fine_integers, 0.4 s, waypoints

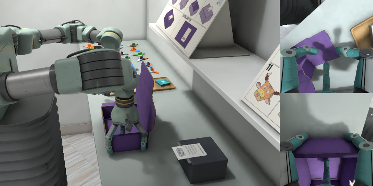R 462 -67 778, 0 -3 -100, -89 46 -1, 109, tips 0 -63 147, 55 32 146, -53 32 146. L 445 239 813, 1 -11 -99, -5 99 -11, 49, tips 0 34 136, 27 -16 133, -27 -16 133. Base. Camera 388 -908 1386, 13 89 -44, 99 -14 1
46181,-6710,77814,16254,-26712,345,10948,0,-6317,14684,5492,3165,14646,-5294,3161,14573,44502,23938,81332,-718,31330,-1792,4880,0,3442,13625,2701,-1572,13276,-2735,-1569,13332,0,0,0

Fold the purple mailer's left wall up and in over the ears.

46079,-6778,77372,16302,-26563,755,11159,0,-6319,14681,5453,3154,14651,-5642,3201,14689,44696,23971,78711,-724,31322,-1760,4516,0,3122,13243,2554,-1506,13234,-2614,-1494,13219,8,19,1
